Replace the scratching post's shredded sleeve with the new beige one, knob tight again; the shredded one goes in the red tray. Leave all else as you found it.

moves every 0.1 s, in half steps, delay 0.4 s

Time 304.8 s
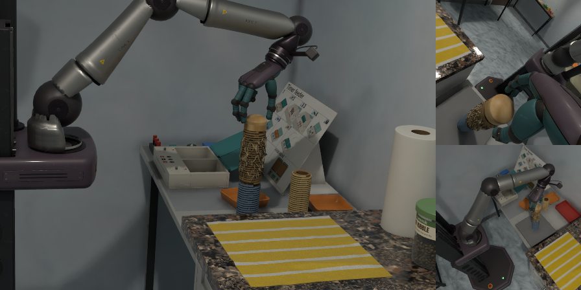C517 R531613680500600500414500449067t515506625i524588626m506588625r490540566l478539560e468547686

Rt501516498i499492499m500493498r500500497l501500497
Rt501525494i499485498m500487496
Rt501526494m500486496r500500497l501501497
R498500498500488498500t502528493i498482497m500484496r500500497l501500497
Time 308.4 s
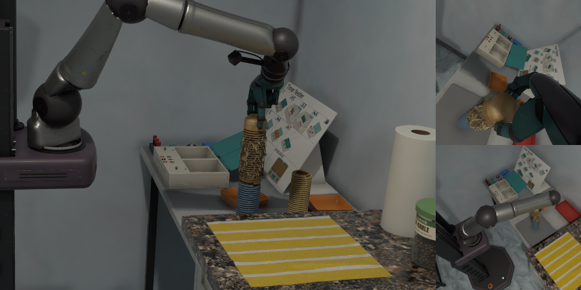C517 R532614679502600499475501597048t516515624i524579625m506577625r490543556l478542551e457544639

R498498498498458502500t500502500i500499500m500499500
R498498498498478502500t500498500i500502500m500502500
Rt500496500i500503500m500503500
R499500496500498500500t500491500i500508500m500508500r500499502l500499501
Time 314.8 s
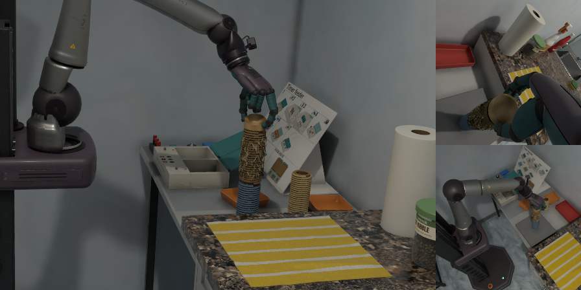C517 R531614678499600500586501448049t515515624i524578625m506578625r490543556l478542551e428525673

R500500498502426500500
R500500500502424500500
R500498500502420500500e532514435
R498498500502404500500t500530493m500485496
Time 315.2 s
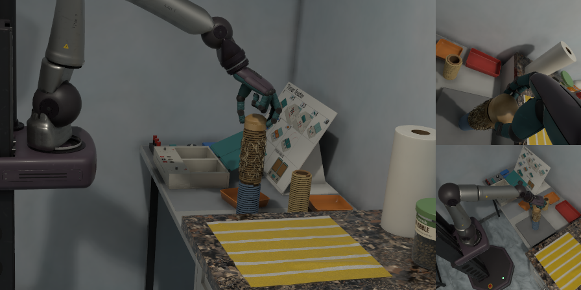C517 R531614678499600499600501503049t516515624i524579625m506578625r490543556l478542551e425525667

R498498500502388500500
R500498500504376499500e584550406
R500498500504372501500
R500498500502370502500
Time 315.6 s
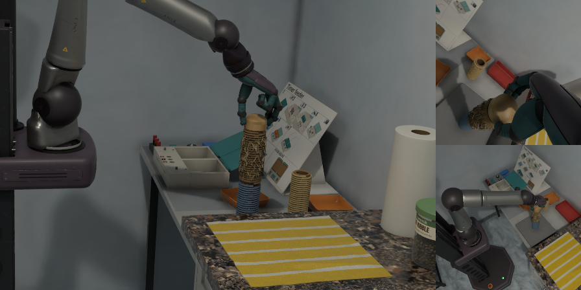C517 R531614678500600498588501548049t516515624i524579625m506578625r490543556l478542551e430527656

R498498500500370502500
R498498500500372500500
R498498500500372502500
R498498500500372502500
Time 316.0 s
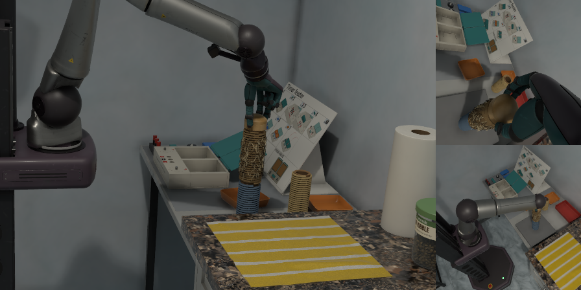C517 R531614678500600499531501595049t515515624i524578625m506578625r490543556l478542551e445537641

R498500500500376502500
R498498500498394502500
R498498500498416502500t501523496i499489499m500488498
R498498500498446502500t500508499i500496500m500496499
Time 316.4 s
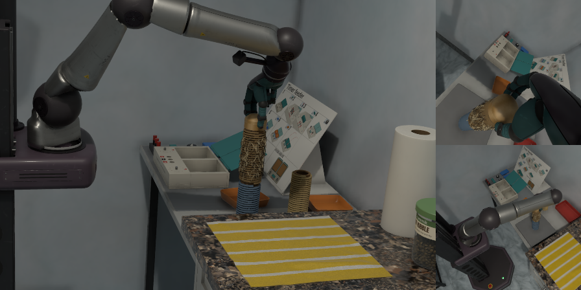C517 R531614678501600500454501589049t515515624i524578625m506578625r490543556l478542551e464550638

R498500500498470500500t500499500i500501500m500501500
R498500500498488500500t500497500i500503500m500503500
Rt500495500i500505500m500505500
Rt500490500i500510500m500509500r500498504l501498504
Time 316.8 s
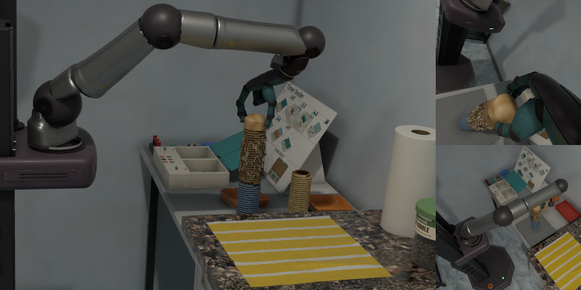C517 R531614678500600501411500546049t515515624i524579625m506579626r490543556l478542551e474558644

R498498498t500493500i500505500m500506500l500499503
Rt500497500r500498507l501498506
R498498498500508500500t500501500r500500504l500499503
R498500500500544500500r500500504l500500503
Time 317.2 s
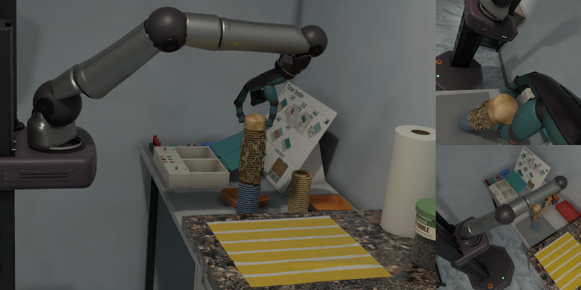C517 R531614679500600500408500538058t515510625i524584626m506583626r490543556l478542551e475558646

R498500500500586500500l500500502
R498498498500616500500r500500502
R496496499500626500500
R496496499502628498500r500499501l501500501
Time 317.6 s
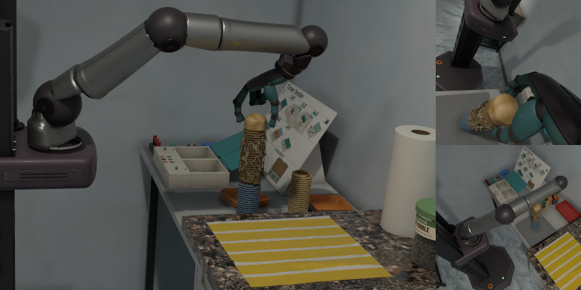C517 R532614678500600500409500541067t515505625i524587625m506588626r490541563l478539557e474557645

R498498500502630498500r500499501e390418505
R498498500502630498500
R498498500502630498500l500500501
R498498498502630498500
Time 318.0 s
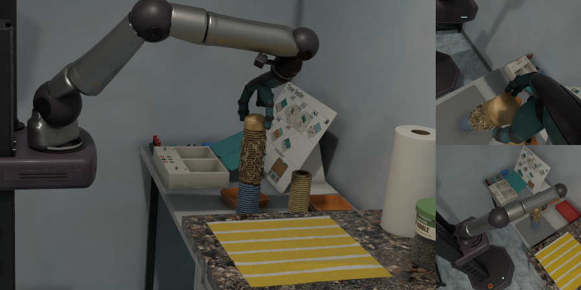C517 R531614678500600499454501589067t515506625i524587625m506588626r490541565l478539558e460547638

R497498496500628498500
R498498498500620498500
R498498498500612498500
R498498498500600498500
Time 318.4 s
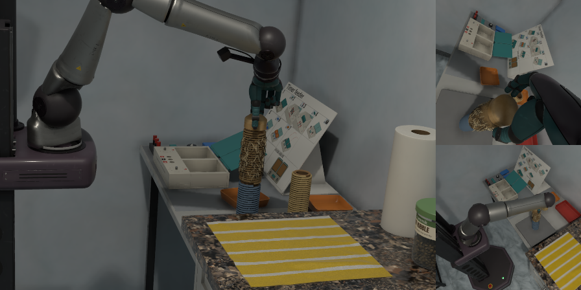C517 R531614679500600499521501598067t515506625i524587625m506588626r490540566l479539559e446536642

R498498500500588498500
R498498500500578498500
R498498500500574498500
R498498500500572498500
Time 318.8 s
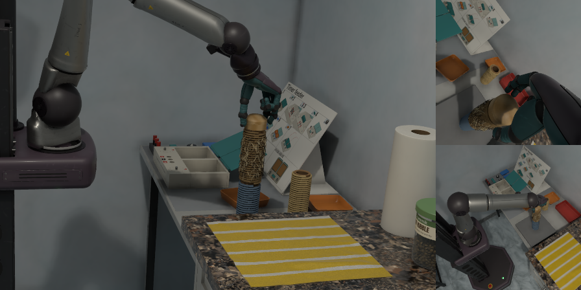C517 R531614678499600499582501557067t515506625i524587625m506588626r490540566l479539560e430527657

R498496500498572498500
R500498500498572498500
R500496498498580498500
R500498498498594498500
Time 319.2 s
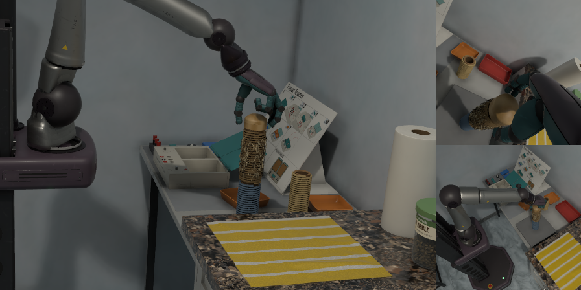C517 R531615678499600500600501509067t515506625i524587625m506588626r490540566l479539560e425525667

R500498498498610498500
R500498498498620498500
R500498498498626500500
R500498498500628500500e600538541
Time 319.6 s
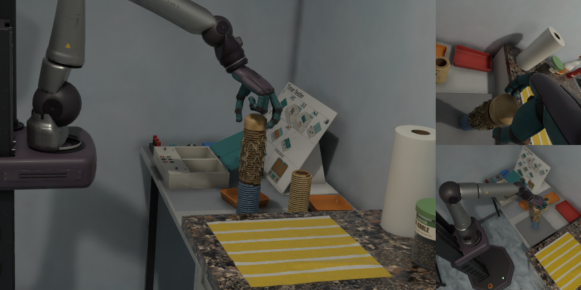C517 R531614679499600501591501459067t515506625i524587625m506588626r490540566l479539560e427525673

R498500500500628502500
R496500501500628502500
R496500501500628502500
R496500499500628502500
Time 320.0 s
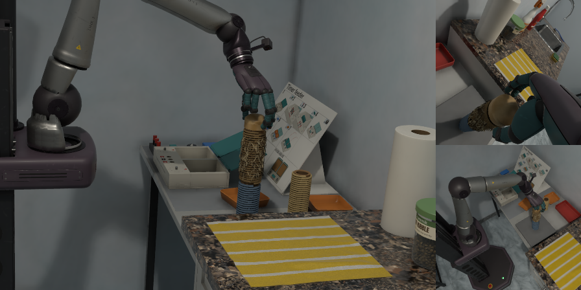C517 R532614678501600500540500408067t515506625i524587625m506588626r490540566l479539560e441530680

R498502500500622502500
R498500498502602502500e570552495
R498500498502578502500t500507500i500492500m500492500
R496500499502548502500t500511500i500488500m500488500
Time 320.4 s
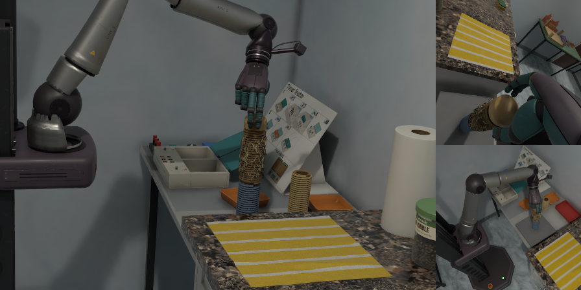C517 R532614678501600500463500407067t515506625i524587625m506588626r490540566l479539560e458539686

R498500498502526502500t500511500i500488500m500488500
Rt500510500i500499500m500494500
Rt501506499i499497499m500496498l500500499
Rt502517497i498491498m500491497r500500497l500500497
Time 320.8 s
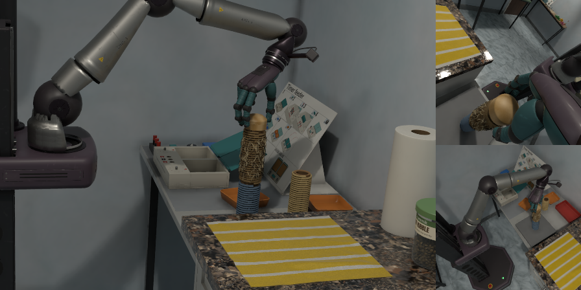C517 R532614678501600499420500440063t515507625i524585626m506586626r490540566l479539560e466545686

Rt502527494i498485497m500486495
Rm500485496r500500497l501500497
Rt502528494i498483498m500483496r500500497l501501498
Rl501501498
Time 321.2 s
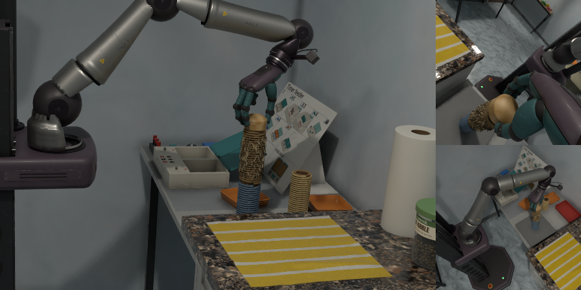C517 R531614678500600500414500450051t515514625i524580626m506579626r490540566l479539560e468547685

R498498500r500500497l500500498
Rt502529493l500500498
Rr500501497l500500498
hold
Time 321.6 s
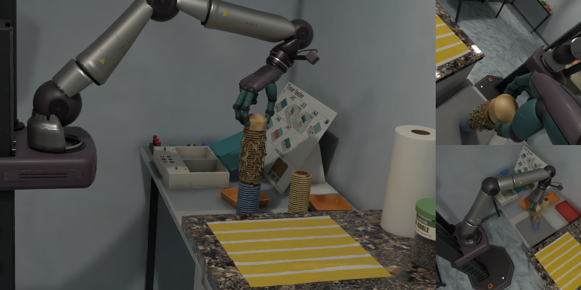C517 R531614678500600500414500450049t515515624i524578625m506578625r490540561l479540556e468547685

Rl500501498
Rr499501498
R500498500500498500500
R500498500500468500500
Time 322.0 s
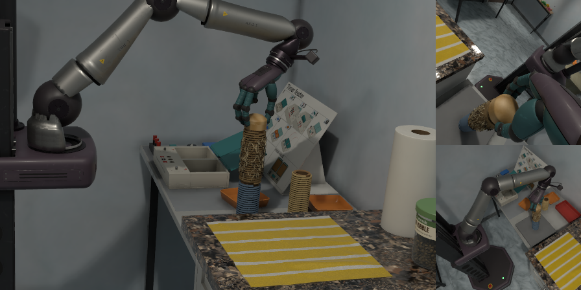C517 R531614678500600500414500450048t515515624i524578626m506578626r490541558l479540553e468547685

R500498500500426500500r500502499l500501499
R498498500502392500500
R498498500500376500500
R500498500500370500500
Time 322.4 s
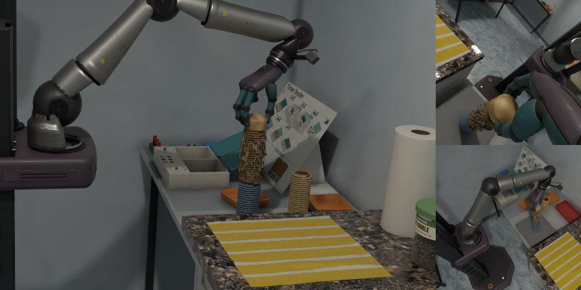C517 R531614678500600500414500449048t515515624i524578626m506578626r490542556l478541551e468547685

R500498500500370498500e405440468
R500498500500370498500
R500498500500370498500
R498498500500370500500
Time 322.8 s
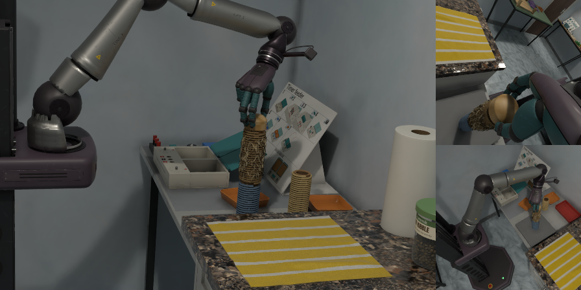C517 R532614678500600500461500408048t515515624i524578626m506578626r490543555l478542551e455537686

R498498500500372500500
R498498500500382498500
R498498500500394498500
R498500500500404500500
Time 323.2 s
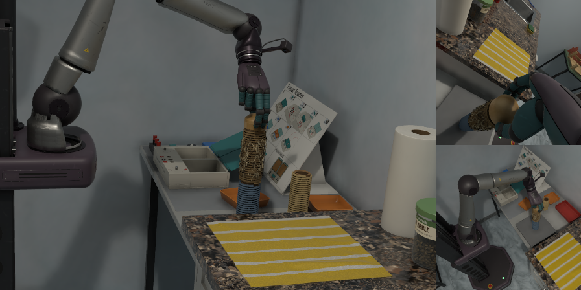C517 R532614678500600500529500404048t514514624i524577626m506578626r490543555l478542551e442530680

R498500500500412500500
R498498500502420500500e485498466
R498498500502424498500
R500500498500426498500
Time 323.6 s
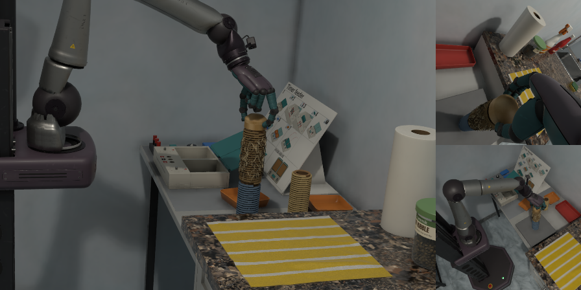C517 R532614679499600500586500449048t515514624i524577626m506578626r490543555l478542551e428525673

R500500498500424500500
R500500498500420500500
R500498500502414500500
R498498500502398500500
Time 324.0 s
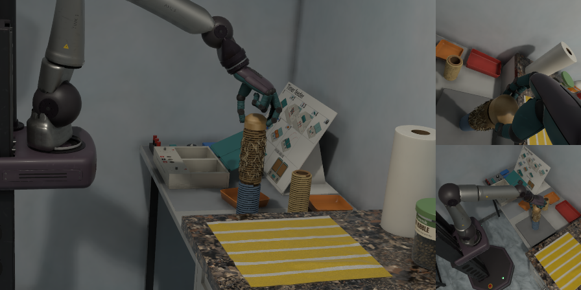C517 R532614679499600500600501498048t514514624i524577626m506578626r490543555l478542551e424525668

R498498500502384500500
R498498500502374500500
R500498500500372500500
R500498500500370500500
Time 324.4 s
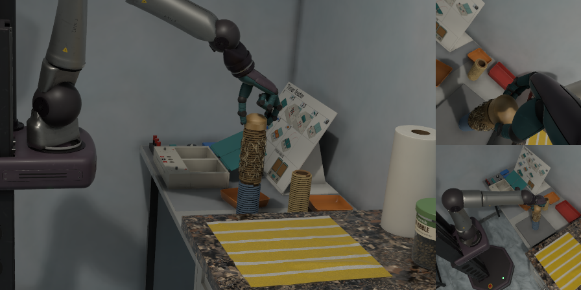C517 R532614679500600499590501544048t515514624i524577626m506577626r490543555l478542551e428526659

R498498500500370500500
R498498498500370500500i499486497m499487496
R498500498498370502500
R500500498498372502500
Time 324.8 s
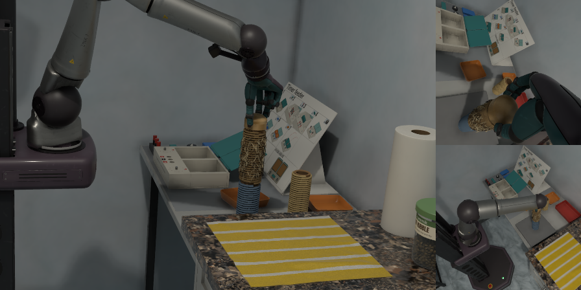C517 R531614679500600500528500596048t516513624i524577626m506577626r490543555l478542551e446537640

R500500498496378503500
R500498500496398501500
R500498500496422501500t499519497i499490499m500490498
R500500500496452501500t500504500i500497500m500497500e527512537
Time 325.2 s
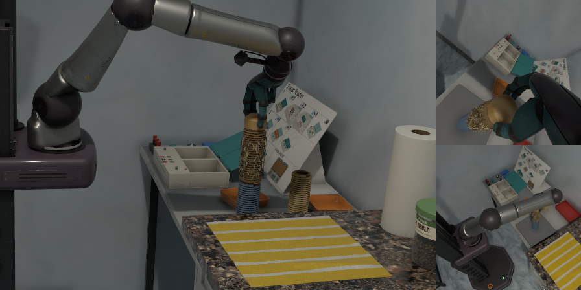C517 R531614679501600501451500587048t517514624i524577626m505577626r490543555l478542551e465551638

R500500500496474501500t500498500i500501500m500501500e512498533
Rt500496500i500503500m500503500
Rt499493500i500506500m500506500r500499501l500500501
Rt499492499i499510499m500510499r500498504l500498504
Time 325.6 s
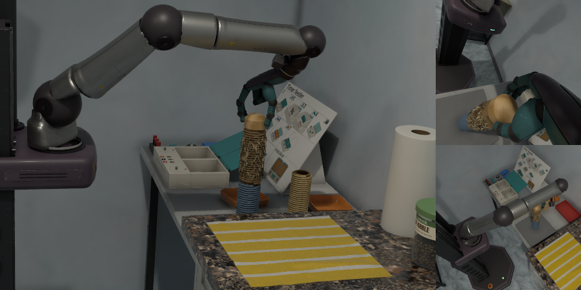C517 R531614679500600501411500545049t517514624i524578626m505578626r490543555l478542551e474558645

Rt498495500i499506499m501507499l501497504
Rt499499500m501503499r500499506l501499503
Rt499501500i500499500l501498503
Rm500499500r500500502l501498503
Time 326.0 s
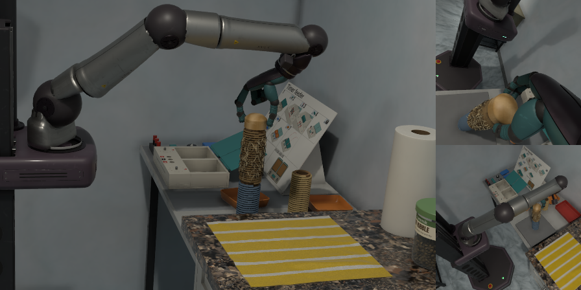C517 R532614679500600500408500539060t517508624i525584626m506583626r490542556l478542551e475557647

R496498501r500500502l501499503
Rr500500502
Rr500500502
Rr500500502l500501501
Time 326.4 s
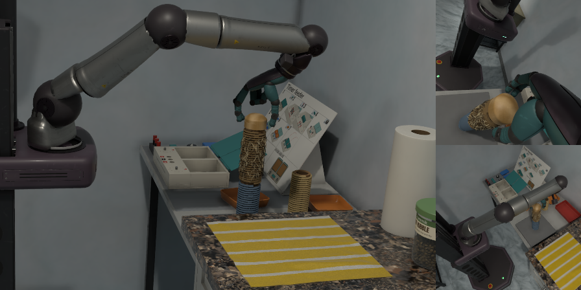C517 R532614679500600500408500539067t516506624i524588625m506588625r490541562l479539555e475557647

hold
Rr500499501
Rl500500501
R498500500502530500500
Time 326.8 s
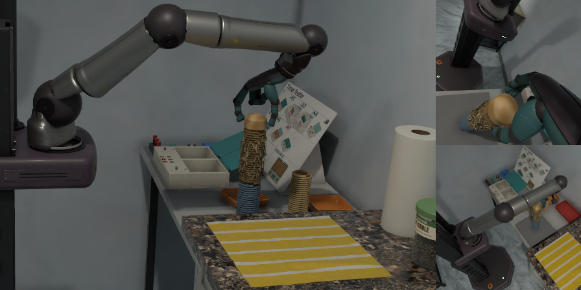C517 R531614679500600499408500539066t516506624i524588625m506587625r490541565l479538558e474556647

R498500500502574500500
R497498496500610500500
R497496496500624500500
R498498498502628500500
